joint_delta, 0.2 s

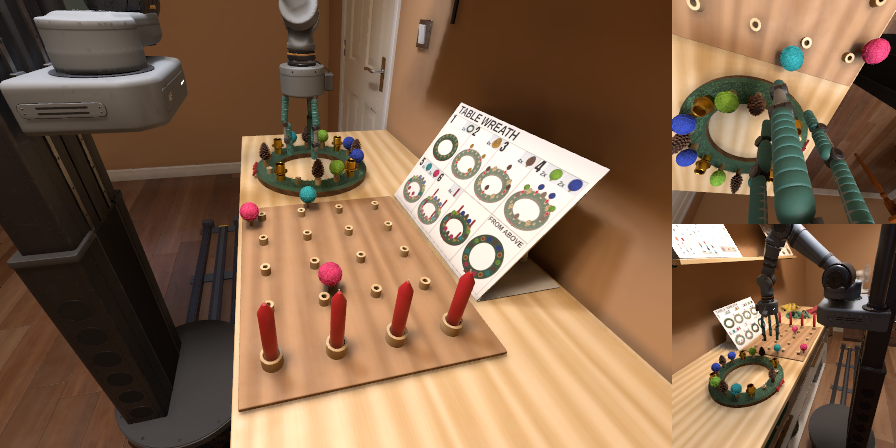R joints -84 92 42 115 -6 25 16, 417 110 154, 1 0 -100, -51 -86 -1, 60. Torso joints 886. Base. Camera 309 -669 457, 20 80 -56, 97 -23 3

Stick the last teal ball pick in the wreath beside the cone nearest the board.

R517550536476487491429500 T501 B500500500
